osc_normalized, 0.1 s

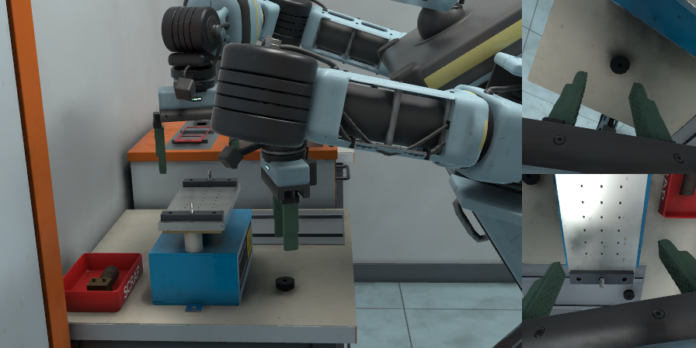R 508 3 983, 1 0 -100, 97 25 1, 101. L 366 95 895, 0 -1 -100, 30 -96 1, 47. Base. Camera 291 1144 1290, 10 -96 -27, -100 -9 -4

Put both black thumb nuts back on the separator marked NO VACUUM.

[0.041, -0.133, 0.002, 0.007, 0.000, 0.262, -0.11, 0.007, -0.024, -0.089, 0.000, 0.000, 0.000, 0.15, 0.000, 0.000, 0.000]
